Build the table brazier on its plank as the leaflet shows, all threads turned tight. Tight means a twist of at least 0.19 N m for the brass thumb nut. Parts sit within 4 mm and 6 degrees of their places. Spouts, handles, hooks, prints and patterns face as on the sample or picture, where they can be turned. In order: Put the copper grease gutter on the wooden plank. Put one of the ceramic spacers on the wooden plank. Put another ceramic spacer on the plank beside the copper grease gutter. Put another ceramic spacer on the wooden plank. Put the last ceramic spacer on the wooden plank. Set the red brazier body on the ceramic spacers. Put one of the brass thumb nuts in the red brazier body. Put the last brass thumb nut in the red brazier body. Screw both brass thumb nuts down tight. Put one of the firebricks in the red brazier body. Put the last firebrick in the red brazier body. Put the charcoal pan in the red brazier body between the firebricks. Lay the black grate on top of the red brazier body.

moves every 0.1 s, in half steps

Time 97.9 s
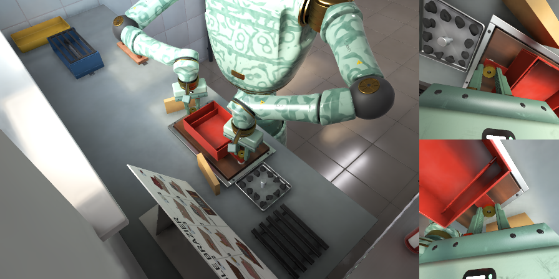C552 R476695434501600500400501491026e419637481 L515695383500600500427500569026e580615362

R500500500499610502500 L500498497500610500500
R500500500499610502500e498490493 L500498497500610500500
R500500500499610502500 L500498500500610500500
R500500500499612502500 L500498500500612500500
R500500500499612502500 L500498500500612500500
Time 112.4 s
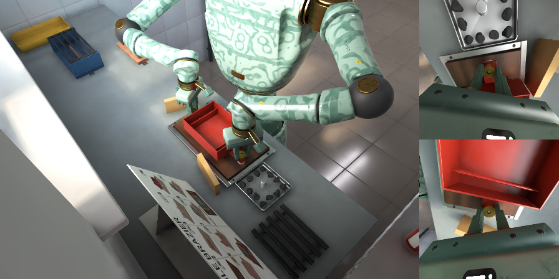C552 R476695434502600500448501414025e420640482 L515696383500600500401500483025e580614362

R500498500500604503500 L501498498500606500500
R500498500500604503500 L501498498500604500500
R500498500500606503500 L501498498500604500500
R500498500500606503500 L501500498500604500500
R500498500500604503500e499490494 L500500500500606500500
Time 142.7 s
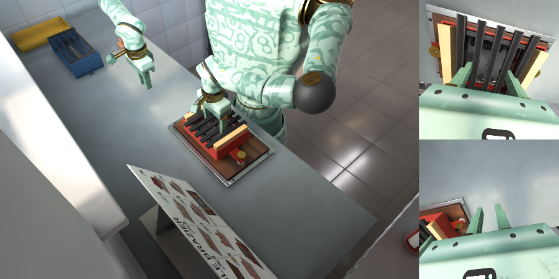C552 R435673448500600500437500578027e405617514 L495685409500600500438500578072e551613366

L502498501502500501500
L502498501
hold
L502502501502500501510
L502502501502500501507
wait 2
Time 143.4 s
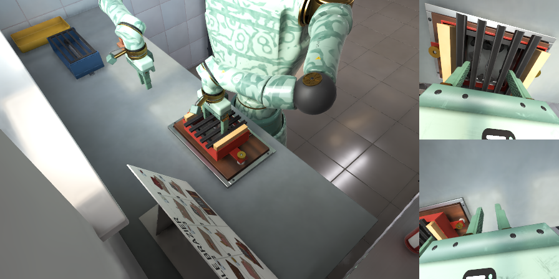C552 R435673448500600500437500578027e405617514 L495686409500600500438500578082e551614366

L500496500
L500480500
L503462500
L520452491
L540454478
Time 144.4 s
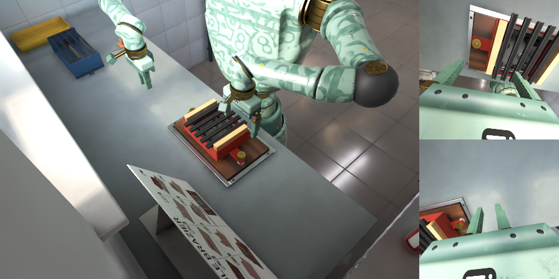C552 R435673448500600500437501578027e405617514 L517672395499600501437499578110e581605361

L589482446
L589482446
L588480444
L588480444
L588480444
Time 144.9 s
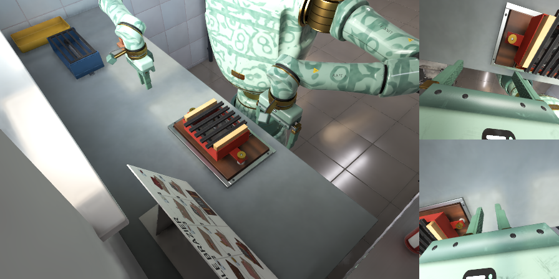C552 R435673448500600500437501578027e405617515 L540667380498600501437498578110e612605370

L583482446
L577484451500502497500
L557488464
L534494476
L517498488
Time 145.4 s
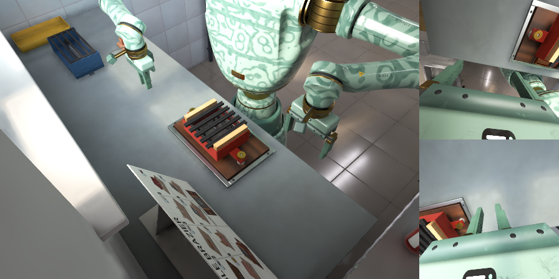C552 R435673448500600500437501578027e405617515 L557663369499600501438498579110e629606381

hold
hold
hold
hold
hold
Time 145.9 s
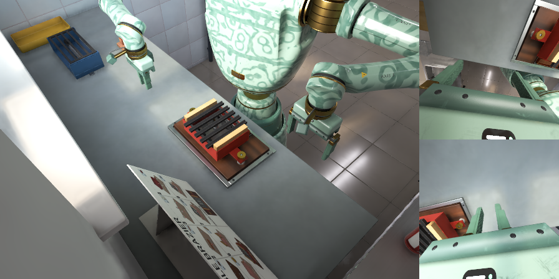C552 R435673448500600500437500578027e405617514 L557663369499600501438499578110e629606381

hold
hold
hold
hold
hold
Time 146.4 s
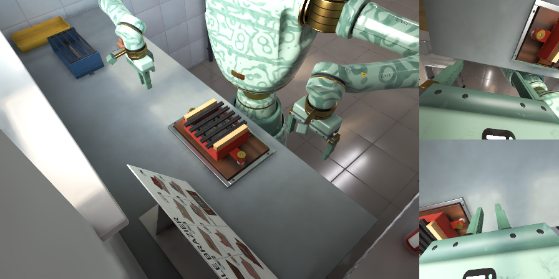C552 R435673448500600500437500578027e405617514 L557663369500600501438499578110e629606381

done
